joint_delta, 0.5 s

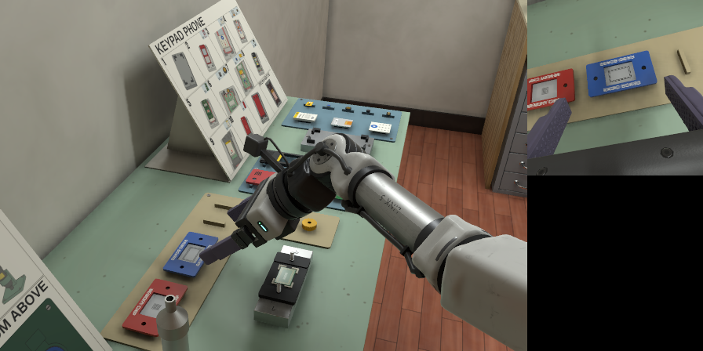R joints -69 94 96 121 134 58 -68, 815 61 73, 74 0 -67, 0 -100 -1, 100. Torso joints 525. Base. Camera 570 638 563, 26 -81 -53, -95 -30 1

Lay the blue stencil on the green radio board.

R558488512415506476514510 T503 B500500500
